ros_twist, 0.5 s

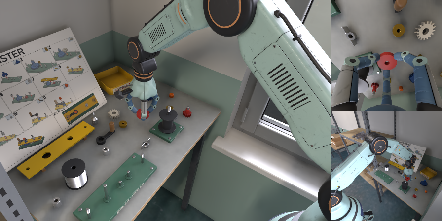R 573 17 57, 0 0 -100, 86 -51 0, 38, tips 0 -26 145, 24 13 145, -25 14 146. Base. Camera 24 407 660, 56 -51 -66, -62 -78 7

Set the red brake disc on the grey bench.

twist: {linear: {x: 0.004, y: 0.002, z: -0.071}, angular: {x: 0.00, y: 0.01, z: 0.07}}
gripper: {position: 0.024}
thumb: {thumb_x: 0.000, thumb_y: 0.000, thumb_z: 0.000}
index: {index_x: -0.001, index_y: 0.002, index_z: 0.000}
middle: {middle_x: 0.000, middle_y: 0.000, middle_z: 0.000}
cmd_vel: {linear: {x: 0.000, y: 0.000}, angular: {z: 0.000}}
